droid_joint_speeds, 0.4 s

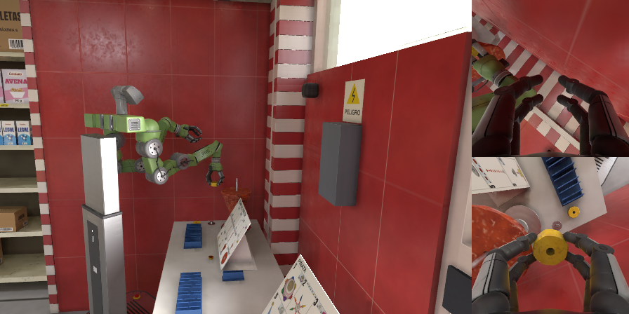R joints 2 15 84 9 56 -141 -60, 581 -207 321, -3 2 -100, -39 92 3, 40, tips 19 -28 146, 18 28 146, -18 29 146, -18 -28 146. L joints -41 -2 83 77 15 -109 -106, 544 -83 638, 89 -30 -35, 45 38 81, 23, tips 19 19 146, 18 -20 147, -18 -20 147, -18 20 147. Torso joints 771. Base. Camera -835 -1679 864, 73 66 -17, 67 -74 1

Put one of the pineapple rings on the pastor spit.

[0.09, 0.71, -0.52, -0.12, 0.11, -0.14, -0.43, 0.80, 0.000, 0.000, 0.000, 0.000, 0.000, 0.000, 0.000, 0.000, 0.000, 0.000, 0.000, 0.000, 0.00, 0.00, 0.00, 0.00, 0.00, 0.00, 0.00, 0.82, 0.000, 0.000, 0.000, 0.000, 0.000, 0.000, 0.000, 0.000, 0.000, 0.000, 0.000, 0.000, 0.000, 0.000, 0.000, 0.000]
